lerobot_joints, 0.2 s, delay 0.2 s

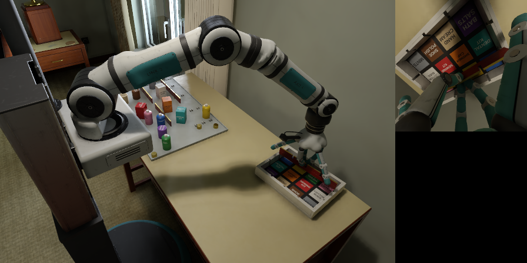R joints 26 62 65 -4 53 -28, 658 -313 83, -4 -5 -100, 100 7 -4, 5, tips 0 -6 146, 114 -37 128, 7 10 146, -7 10 146, -114 -37 128. Torso joints 773. Base. Camera -44 -661 799, 43 64 -64, 83 -55 0
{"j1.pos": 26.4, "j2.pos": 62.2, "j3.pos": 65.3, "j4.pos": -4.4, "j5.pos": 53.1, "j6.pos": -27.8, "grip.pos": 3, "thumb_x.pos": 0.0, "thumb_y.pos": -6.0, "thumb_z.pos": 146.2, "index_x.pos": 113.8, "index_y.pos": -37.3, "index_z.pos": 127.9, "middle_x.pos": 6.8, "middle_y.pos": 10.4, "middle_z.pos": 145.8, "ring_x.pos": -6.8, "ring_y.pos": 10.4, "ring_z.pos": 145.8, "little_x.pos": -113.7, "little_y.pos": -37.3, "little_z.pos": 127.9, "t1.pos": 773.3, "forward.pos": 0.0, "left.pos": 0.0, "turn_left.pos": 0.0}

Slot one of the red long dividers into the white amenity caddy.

{"j1.pos": 26.3, "j2.pos": 62.9, "j3.pos": 64.4, "j4.pos": -4.3, "j5.pos": 53.1, "j6.pos": -27.7, "grip.pos": 0, "thumb_x.pos": 0.0, "thumb_y.pos": 2.4, "thumb_z.pos": 141.4, "index_x.pos": 113.7, "index_y.pos": -37.4, "index_z.pos": 128.0, "middle_x.pos": 2.8, "middle_y.pos": 3.1, "middle_z.pos": 141.5, "ring_x.pos": -2.8, "ring_y.pos": 3.1, "ring_z.pos": 141.5, "little_x.pos": -113.6, "little_y.pos": -37.4, "little_z.pos": 128.0, "t1.pos": 773.3, "forward.pos": 0.0, "left.pos": 0.1, "turn_left.pos": 0.0}
